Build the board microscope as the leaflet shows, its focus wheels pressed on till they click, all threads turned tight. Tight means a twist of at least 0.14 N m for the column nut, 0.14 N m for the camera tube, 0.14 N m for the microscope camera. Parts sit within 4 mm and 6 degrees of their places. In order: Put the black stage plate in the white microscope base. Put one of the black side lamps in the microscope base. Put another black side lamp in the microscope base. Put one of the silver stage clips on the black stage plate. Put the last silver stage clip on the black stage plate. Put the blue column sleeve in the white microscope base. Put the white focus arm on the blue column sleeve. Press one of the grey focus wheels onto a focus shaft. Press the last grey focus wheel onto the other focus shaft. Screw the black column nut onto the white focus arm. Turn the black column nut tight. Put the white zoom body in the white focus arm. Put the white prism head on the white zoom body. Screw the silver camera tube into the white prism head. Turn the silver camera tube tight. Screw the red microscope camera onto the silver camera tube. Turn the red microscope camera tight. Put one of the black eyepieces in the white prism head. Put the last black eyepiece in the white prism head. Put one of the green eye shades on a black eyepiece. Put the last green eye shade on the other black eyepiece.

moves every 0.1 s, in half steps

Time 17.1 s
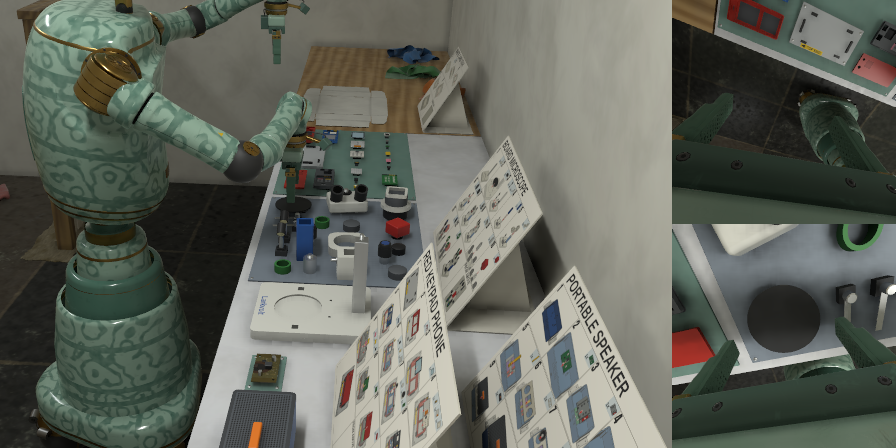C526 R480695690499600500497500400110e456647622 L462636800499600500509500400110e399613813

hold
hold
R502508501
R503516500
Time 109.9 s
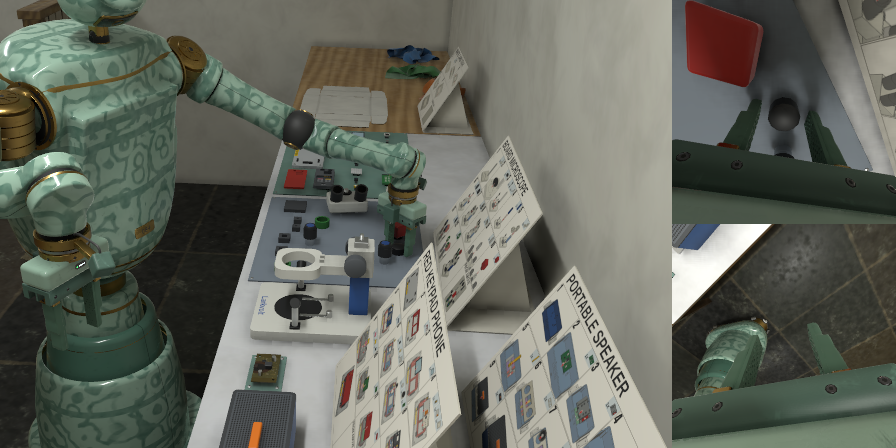C526 R418650463500600500455500411053e348607476 L544706634499600500567501426050e484646673

hold
hold
L499498502500500500460
L499498502500500500460
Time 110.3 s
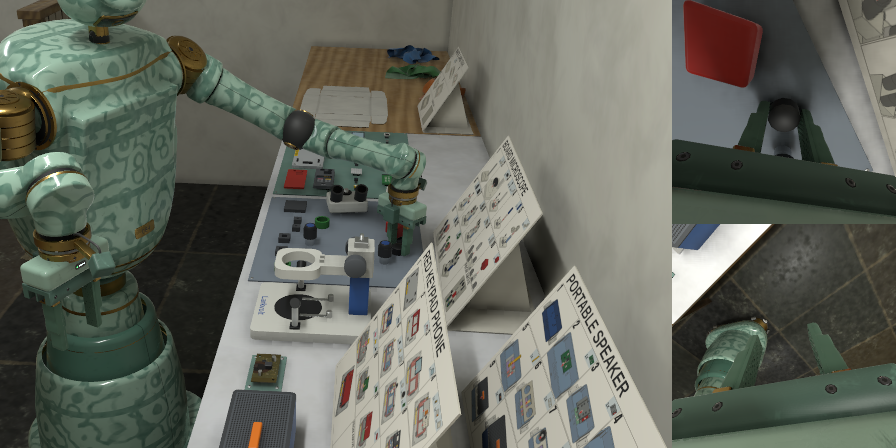C526 R418650463500600500455500411053e348607476 L545706634499600500567501426033e484646673

L500500500500500500467
hold
hold
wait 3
L498478499
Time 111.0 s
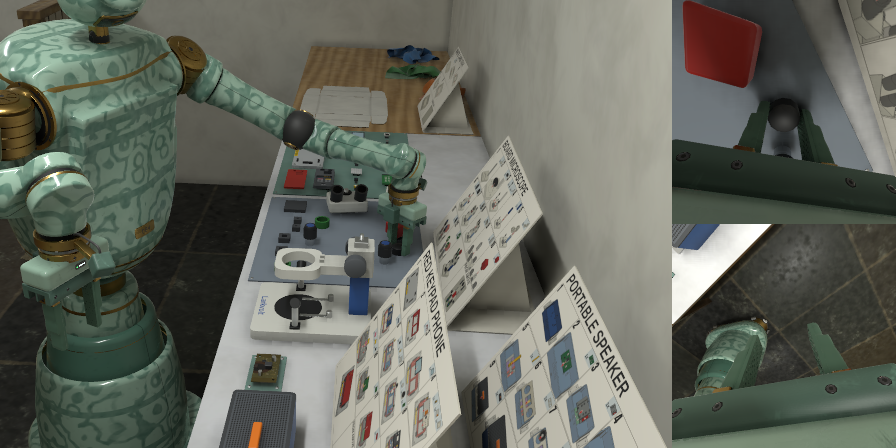C526 R418650463500600500455500411053e348607476 L545706633499600500567501426033e484646673

L497456495
L491434480500506500500
L483418460500512500500
L477412440500518500500
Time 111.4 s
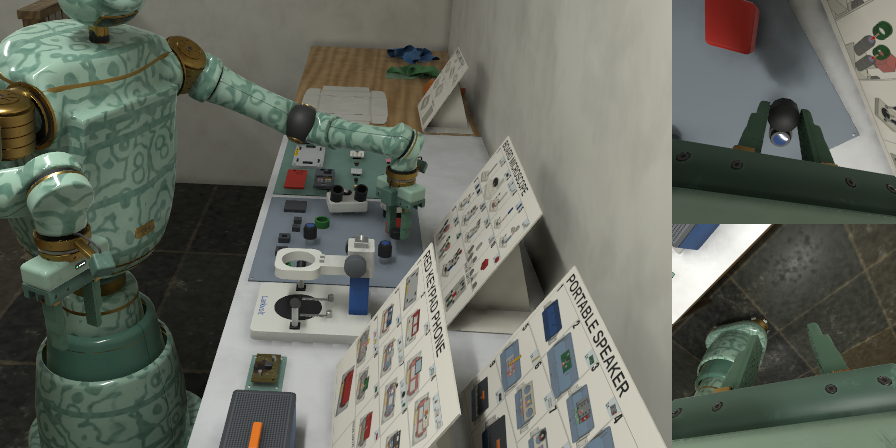C526 R418650463500600500455500411053e348607476 L542690627500600500563500422033e486643674

L472412423502522501500
L468420412502522501500e520472447
L465426407499522502500e518472440
L463430403499522502500e516466436
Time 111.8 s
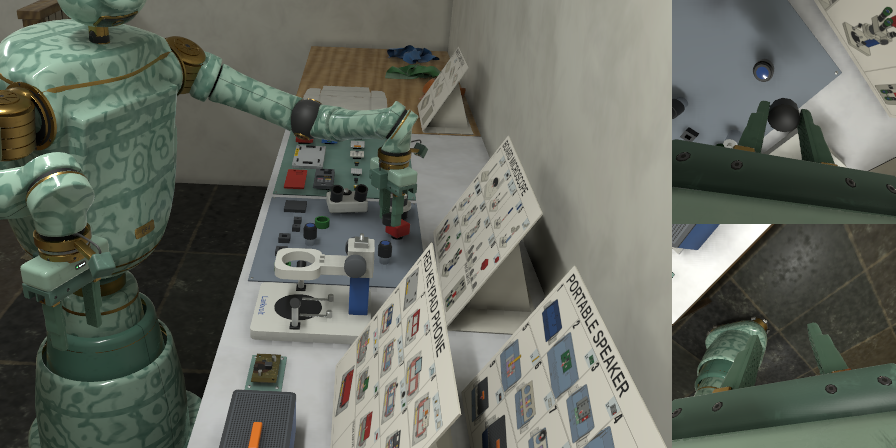C526 R419650463500600500455500411053e348607476 L535674608500600500549500413033e490637664

L463432400500522500500e514460429
L461440399500522500500e511454426
L461444396500524500500e508446424
L461446396500522500500
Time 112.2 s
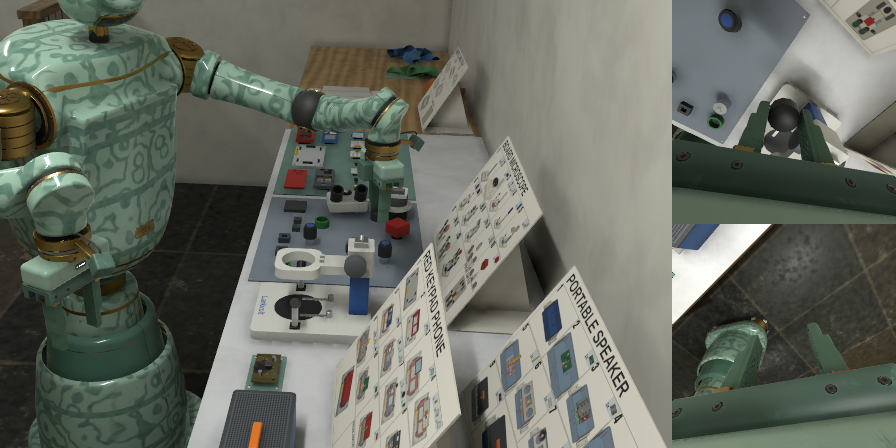C526 R418650463500600500455500411053e348607476 L527661586500600501533501406033e492626648

L461452399499522502500
L466466408499518502500
L471480422498512499500
L477500445
